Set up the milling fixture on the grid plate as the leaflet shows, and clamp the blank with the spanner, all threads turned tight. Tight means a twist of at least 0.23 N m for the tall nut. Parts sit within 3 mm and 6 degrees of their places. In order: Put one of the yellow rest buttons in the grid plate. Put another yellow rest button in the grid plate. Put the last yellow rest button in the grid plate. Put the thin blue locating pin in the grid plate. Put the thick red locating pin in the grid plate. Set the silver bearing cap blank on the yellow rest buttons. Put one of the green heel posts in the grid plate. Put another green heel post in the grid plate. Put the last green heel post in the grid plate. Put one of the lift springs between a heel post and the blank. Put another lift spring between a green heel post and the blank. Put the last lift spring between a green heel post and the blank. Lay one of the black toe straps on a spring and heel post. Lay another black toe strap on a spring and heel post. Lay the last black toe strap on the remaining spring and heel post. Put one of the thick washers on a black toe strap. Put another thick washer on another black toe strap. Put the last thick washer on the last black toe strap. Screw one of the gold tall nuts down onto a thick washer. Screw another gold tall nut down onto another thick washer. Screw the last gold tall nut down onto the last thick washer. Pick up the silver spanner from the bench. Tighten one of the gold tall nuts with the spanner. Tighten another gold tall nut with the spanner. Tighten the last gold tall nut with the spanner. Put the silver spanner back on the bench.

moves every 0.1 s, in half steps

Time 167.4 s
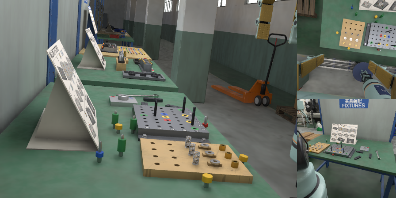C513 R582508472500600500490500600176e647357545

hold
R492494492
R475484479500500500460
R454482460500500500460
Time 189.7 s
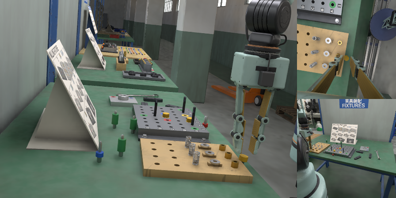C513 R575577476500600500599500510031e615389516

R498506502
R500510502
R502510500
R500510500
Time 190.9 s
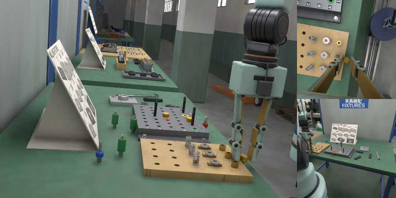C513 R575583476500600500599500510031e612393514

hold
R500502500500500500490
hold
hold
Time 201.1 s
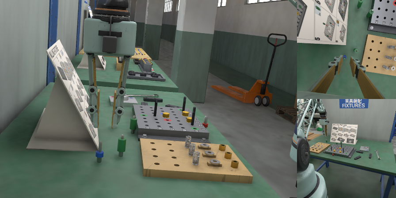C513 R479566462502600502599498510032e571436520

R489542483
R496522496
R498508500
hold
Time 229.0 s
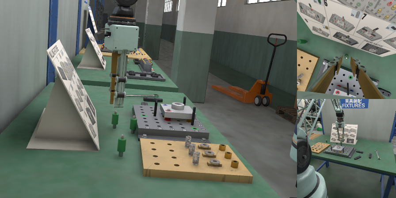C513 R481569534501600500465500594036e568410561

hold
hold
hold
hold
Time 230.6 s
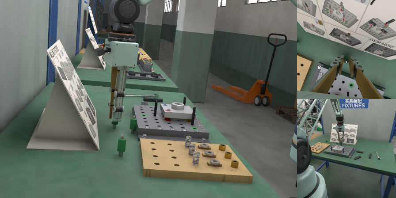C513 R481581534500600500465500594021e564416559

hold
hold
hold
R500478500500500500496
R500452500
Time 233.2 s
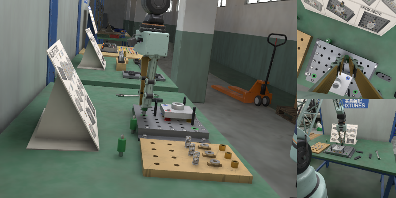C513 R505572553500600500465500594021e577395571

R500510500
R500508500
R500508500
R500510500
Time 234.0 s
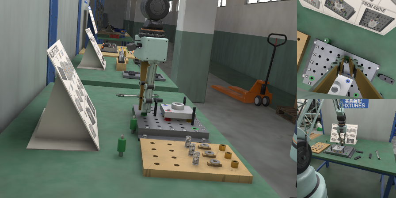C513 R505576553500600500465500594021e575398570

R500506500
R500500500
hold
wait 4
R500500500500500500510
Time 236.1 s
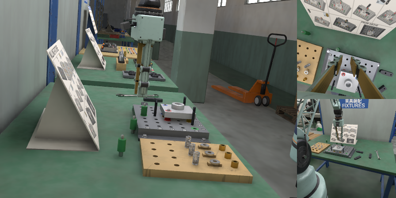C513 R500559540500600500476500597036e581393565

R467526412500522500500
R474546429498518502500
R486548459496510502500
R495540482496504502500
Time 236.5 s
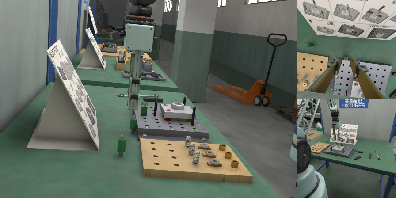C513 R495567524501600501490499599036e576403555

R498522498
R500508500
hold
hold
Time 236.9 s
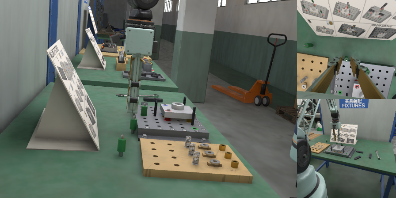C513 R495569524500600500490500600036e575404554

hold
hold
R500518502
R500538502
R500548500
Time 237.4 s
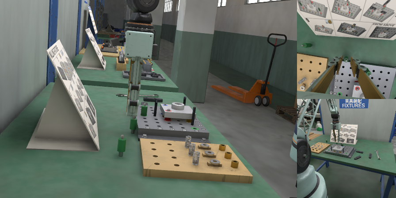C513 R494573525500600500490500600036e573406554

R502542500
R500530500
R500522500
R500512500
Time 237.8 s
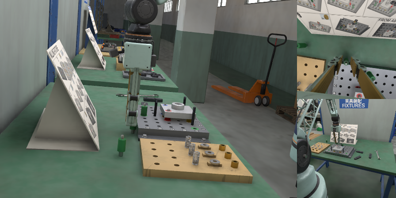C513 R495581525500600500490500600036e570410553

hold
R500500500
R500500500500500500482
hold
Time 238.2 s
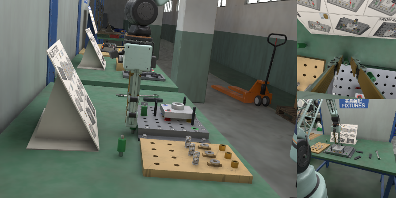C513 R495581525500600500490500600036e570410553

hold
hold
hold
hold
R500478500500500500496
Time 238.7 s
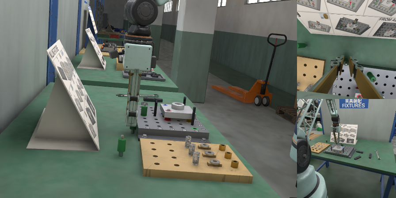C513 R495581525500600500490500600021e570410553

R502454500
R510436499500496500500
R522438501500490500500
R548450501502478498500
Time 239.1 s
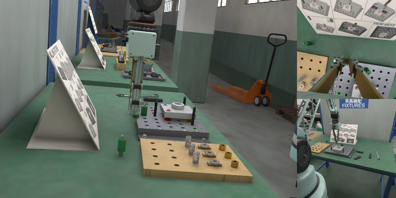C513 R496571525499600499488500599021e576402555

R570468502502470498500
R580484502502466498500
R582490502500464498500
R580494500500466496500
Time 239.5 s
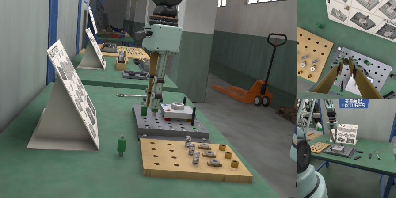C513 R513565525498600500462500593021e586391555

R580498502502466496500
R580500502502466496500
R580502502502466496500
R580504504502466496500
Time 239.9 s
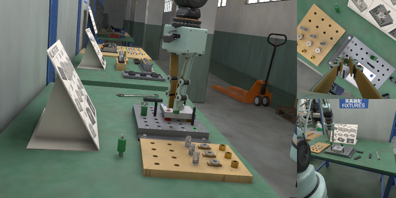C513 R531565525498600500440499580021e594384554

R576508502500466496500
R566512502500470496500
R550518501500478496500
R526524501502488496500
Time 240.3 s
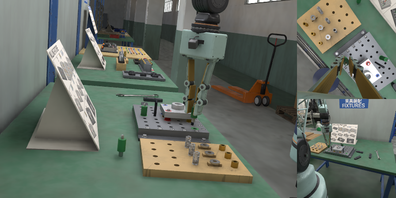C513 R544567526498600500424499566020e599381552

R508526500
R500518500
hold
hold
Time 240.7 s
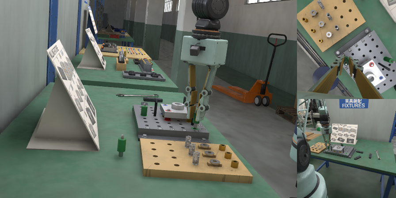C513 R546572526500600501422500563020e597383551

hold
hold
R498504500
R498508498
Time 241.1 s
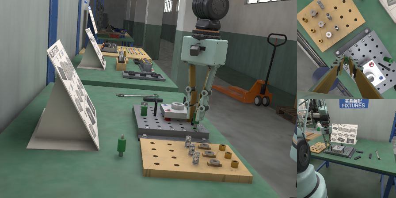C513 R546572526500600500422500563020e597383551

R500510498
R500508500
R500508500
R500510500
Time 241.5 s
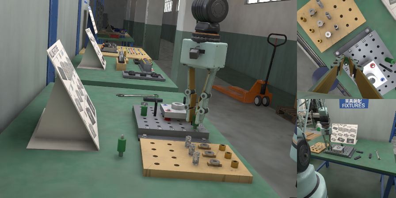C513 R546574526500600500422500563020e595385550

R500510500
R500510500
R500510500
R500508500
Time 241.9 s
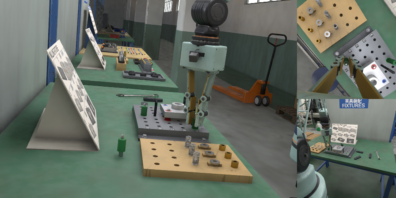C513 R546576526500600500422500563020e594386549

R500504500
R500502500
hold
hold
R500500500
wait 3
R500500500500500500510
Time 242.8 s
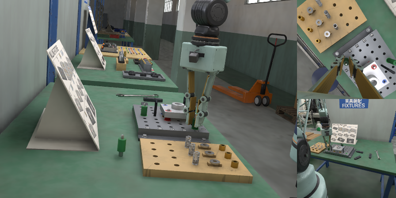C513 R546577526500600500422500563020e594386549

R500500500500500500508
hold
hold
hold
hold
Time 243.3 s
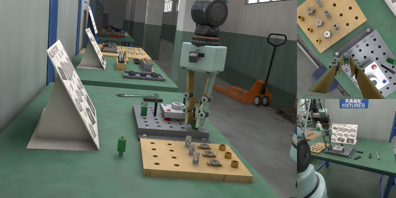C513 R546577526500600500422500563029e594386549

R500478500
R500454500
R502436502
R496436496
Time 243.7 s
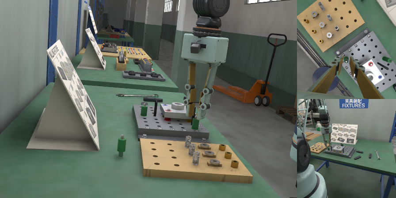C513 R546568526500600500422500563029e599381552

R475446475500496498500
R449460453500494498507
R432480436500492498500
R426490428500490500500
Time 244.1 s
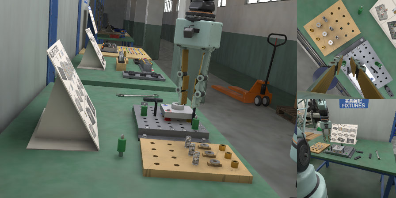C513 R537559517500600500420500560036e600380550

R422496424500488500500
R420500424500488502500
R420502424498490502500
R422504424496490502500
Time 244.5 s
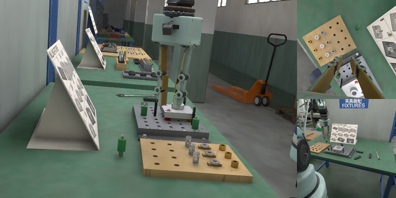C513 R520558501502600501415501553036e593391542

R422506426496490504500
R422508426498490504500
R420514424498488504500
R422524426496488504500
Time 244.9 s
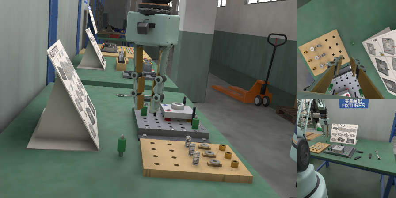C513 R503559485502600502411501546036e584405533

R432534436496490504500
R445544447496494504500
R466546468496496506500
R485538487
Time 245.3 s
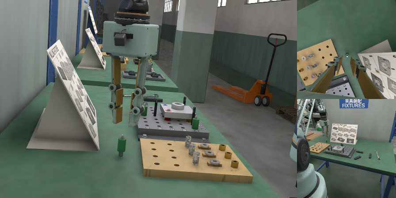C513 R492567474502600502409501541036e576421526

R496522496
hold
hold
hold
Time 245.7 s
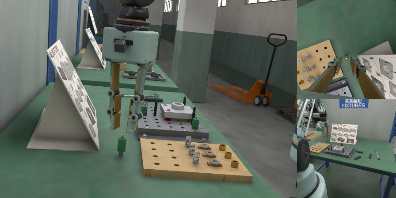C513 R491569474500600500409500541036e576421526

hold
R500518500
R500536500
R500546500
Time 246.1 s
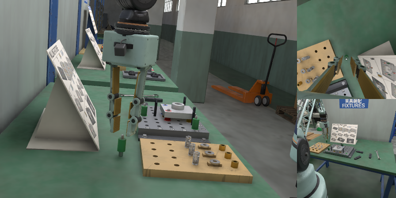C513 R491573474500600500409500541036e575423525

R500542500
R500532500
R500524500500500500500
hold
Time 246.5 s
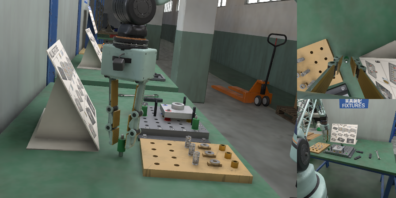C513 R491581474500600500409500541036e573428524

R500502500
R500500500500500500483
hold
hold
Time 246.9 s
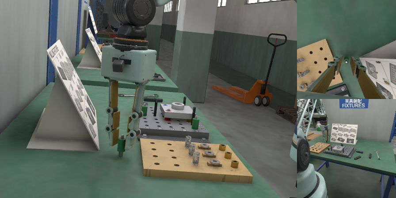C513 R491581474500600500409500541033e573428524

hold
hold
R500500500500500500496
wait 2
R502474502
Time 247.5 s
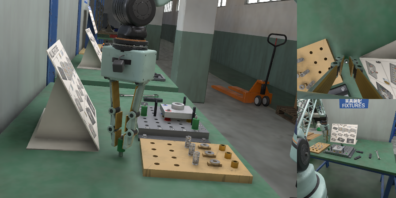C513 R491581474500600500409500541021e573428524

R502446506
R509418518
R514412533
R525416557500500498500
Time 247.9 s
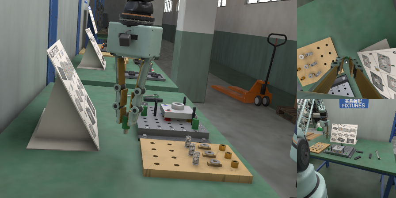C513 R493564479499600500409499541021e578416528

R532432572
R539452584
R541464590
R541476594
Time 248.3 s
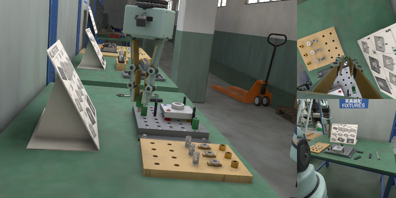C513 R502554497498600498409499541021e585399541

R543484598
R543492598
R543496598
R543498598
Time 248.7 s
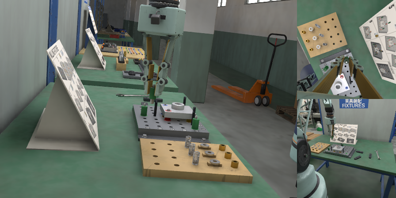C513 R511552519499600498409499541021e590388553

R543498598
R543500598
R543500598
R543500598
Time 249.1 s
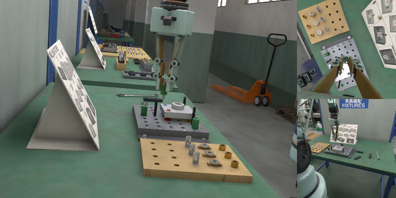C513 R521552540499600498409500541021e595380565

R543498596
R543500598
R543500598
R543502598
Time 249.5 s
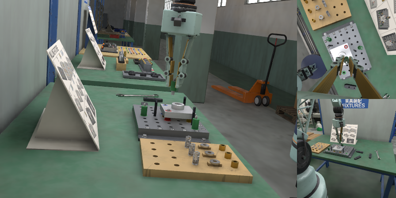C513 R529552558499600498409500541021e599374577

R543504596
R543506596
R541512594
R534530580
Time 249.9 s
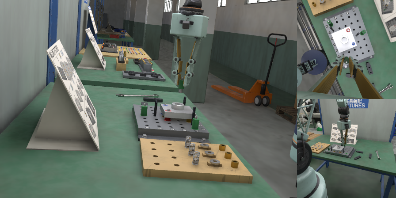C513 R538554579499600498409500541021e602370588

R525552559
R514566529
R505566510
R500552500
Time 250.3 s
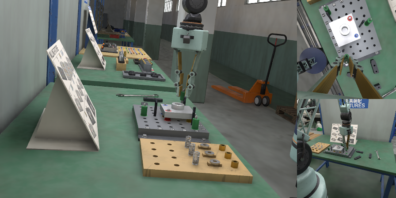C513 R542567587500600499409501541021e594376592

R500536498
R500516500
hold
hold
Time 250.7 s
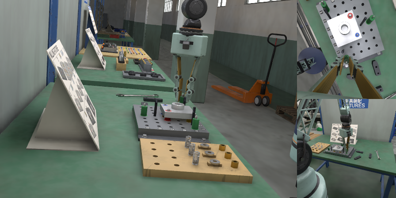C513 R542571587500600500409500541021e590379591

hold
hold
R500504498
R500508498
